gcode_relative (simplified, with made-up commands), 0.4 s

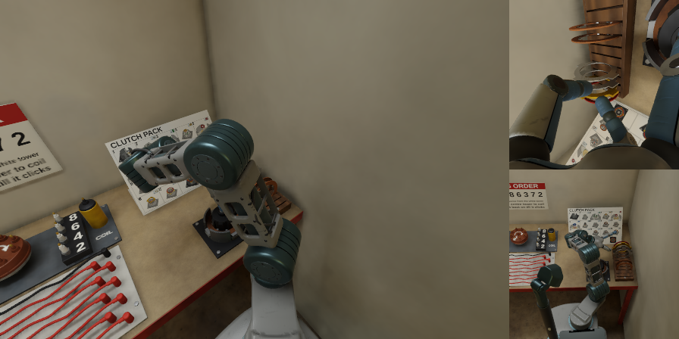R 513 -212 1058, 7 -73 -68, 79 46 -41, 13, tips 0 -16 158, 124 0 138, 0 16 157, -124 0 138. Base. Camera 3 106 1566, 57 -51 -64, -66 -75 0

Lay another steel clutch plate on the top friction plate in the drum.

G91 G1 X12.6 Y-49.2 Z12.9 A5.5 B-8.0 C-13.0 S12.8
